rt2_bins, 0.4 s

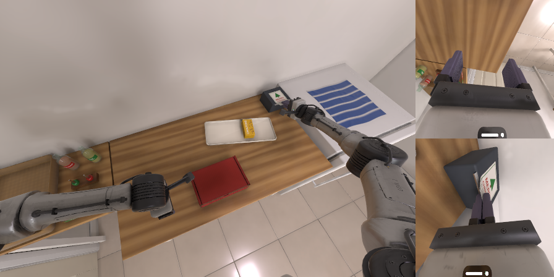R 614 -649 89, 91 -2 -42, 42 -1 91, 0. L 354 73 204, 8 0 -100, -100 1 -8, 80. Base. Camera 221 -25 764, 45 -19 -87, -38 -92 0

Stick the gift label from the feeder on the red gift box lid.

0 113 128 156 128 128 128 255 128 128 128 128 128 128 39 128 128 128
